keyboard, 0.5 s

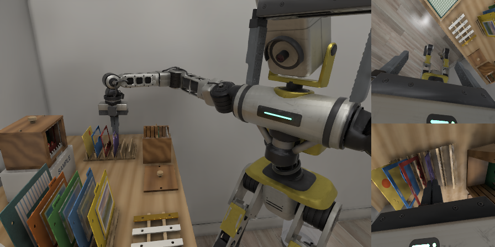R -289 339 841, 0 100 0, 99 0 15, 1. L 138 32 256, 0 100 0, -67 0 74, 110. Base. Camera 448, 1 33 94, 100 -4 0

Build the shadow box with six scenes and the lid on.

R> d11 r45 x1
